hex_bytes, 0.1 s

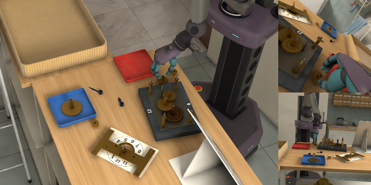R 155 1315 1306, 0 100 0, -96 0 -26, 24, tips 15 27 124, 23 66 125, 6 67 125, -10 40 65, -21 38 58. Camera 1363, 3 74 67, 100 -4 0

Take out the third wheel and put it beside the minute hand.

876816721800800800BED800800800800800800800800800800800800800800800
